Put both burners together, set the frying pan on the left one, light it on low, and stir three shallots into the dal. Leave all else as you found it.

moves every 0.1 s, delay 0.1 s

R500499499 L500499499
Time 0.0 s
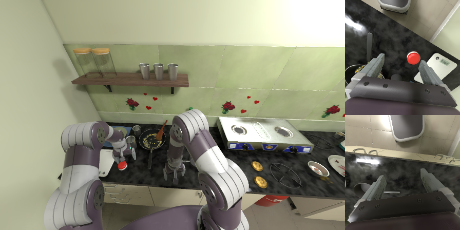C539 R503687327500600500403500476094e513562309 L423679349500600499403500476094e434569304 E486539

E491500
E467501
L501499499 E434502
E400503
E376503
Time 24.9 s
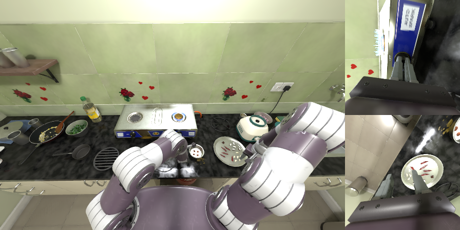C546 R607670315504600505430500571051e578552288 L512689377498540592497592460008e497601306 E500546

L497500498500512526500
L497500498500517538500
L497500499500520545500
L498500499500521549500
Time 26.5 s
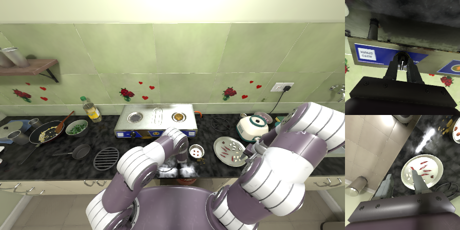C546 R607670315504600505430500571051e578552288 L512689376499540592400497500026e500600308 E500546

R494489499501499499500 L499494488
R486481500501496499500 L498488478500500500506
R470487502502492498500 L493480472498500501500
R455500504502487498500 L485476472495500502509
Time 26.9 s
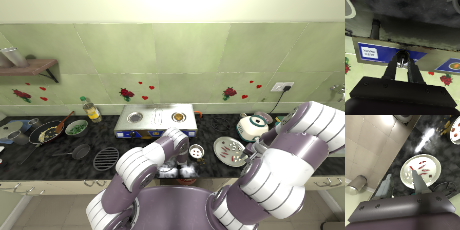C546 R604665315506600506427500569051e572548285 L511686370499540592400497500032e500594304 E500546

R447508506503484498500 L472482473491499503500
R445511507503482498500 L459492475488498503509
R445511507503481499500 L452500475487497503500
R445511507503480499500 L450503474487496503508
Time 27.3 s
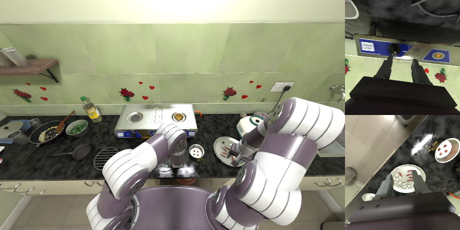C546 R583669318507599511413501550051e563548288 L499681360497552585400493500050e493581302 E500546

R444511506504479499500 L450504473487495503500
R443511506504478499500 L450504473487495502509
R441511507504478499500 L450505472488494501500
R439511507504477499500 L450505472488494500508
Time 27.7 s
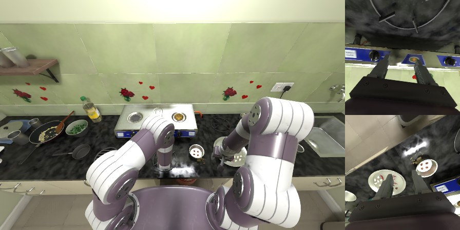C546 R562673322504598518402500522051e553550293 L479682349490567574401490496067e483574303 E500546

R439511507503477500500 L450505473488493499500
R440509508504477501500 L450505472487492498509
R441509507504478502500 L451504471488490497500
R441510505504479502500 L452504471489490497507
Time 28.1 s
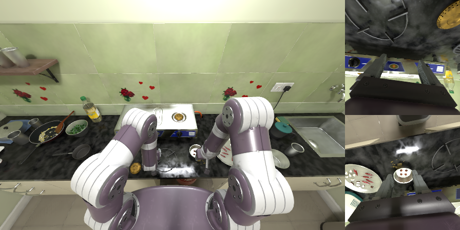C546 R539678325500597523401502490051e539554297 L460684338486579560401491488084e468570305 E500546

R442510505504480502500 L453509472489490496500
R443510506504481502500 L455515473488489494503
R443510506503482503500 L460523476489490493500
R444511506503483503500 L468528479491493494500
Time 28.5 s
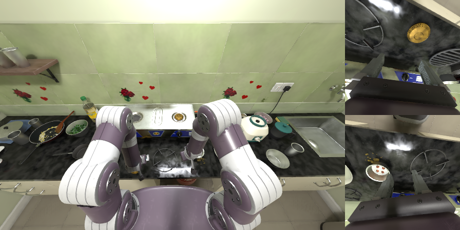C546 R516683328492596526407502463051e524560300 L441689327485588545403496475094e447571308 E500546

R447514506503485503500 L478527485493496495500
R453517505503488503500 L487520490496497496500
R466518503503492503500 L494510495498498498500
R479517501502495503500 L499503497
